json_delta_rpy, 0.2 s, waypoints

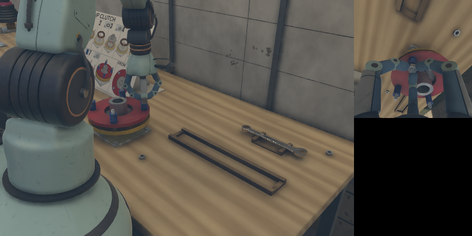R 340 218 110, 0 0 -100, -100 9 0, 14, tips 0 -17 133, 13 7 134, -12 7 133. Base. Camera -217 -504 544, 61 63 -48, 72 -70 0

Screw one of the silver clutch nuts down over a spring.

{"arm": {"position": {"x": 0.4, "y": 0.1, "z": -0.3}, "rotation": {"roll": 0.0, "pitch": 0.0, "yaw": -0.1}, "grip": 0.00, "thumb": {"thumb_x": 0.0, "thumb_y": 6.6, "thumb_z": -2.9}, "index": {"index_x": -5.9, "index_y": -3.9, "index_z": -5.6}, "middle": {"middle_x": 6.0, "middle_y": -3.0, "middle_z": -5.6}}, "base": {"forward": 0.0, "left": 0.2, "turn_left": 0.0}}
